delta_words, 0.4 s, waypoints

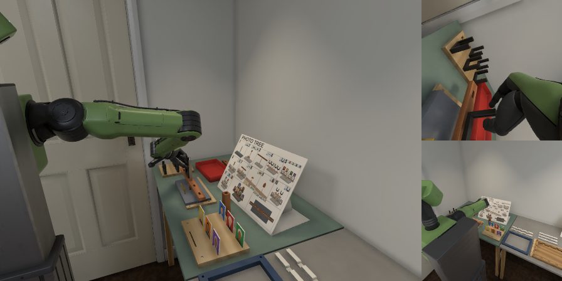R -146 438 1081, 61 75 24, -13 -20 97, 13, tips 14 27 124, 16 67 126, 7 43 73, -10 39 64. Base. Camera 558, -1 28 96, 100 3 0

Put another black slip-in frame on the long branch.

R left 5 up 16 near 1 tipaway 1 cw 1 tipright 2 open 1t501500500i500500500m499500502r500501502
